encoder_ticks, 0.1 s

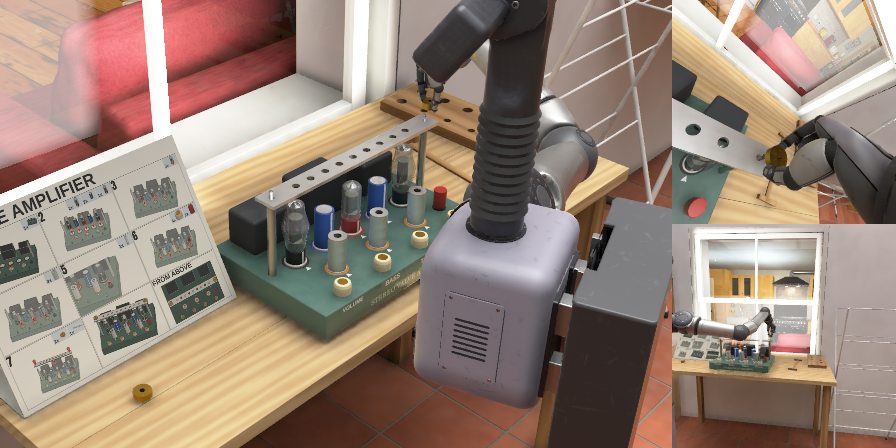R joints 146 106 65 76 62 78 -171, 347 -655 250, 0 0 -100, 76 -65 0, 14, tips 12 20 104, 13 56 105, 6 38 53, -9 36 47. Torso joints 816. Base. Camera -170 990 1080, 33 -78 -54, -92 -40 2
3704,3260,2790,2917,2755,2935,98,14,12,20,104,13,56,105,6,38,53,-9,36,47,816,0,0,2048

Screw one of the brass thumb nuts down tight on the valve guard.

3703,3255,2783,2925,2756,2934,113,0,13,30,102,14,45,102,6,38,53,-9,36,47,816,0,0,2048
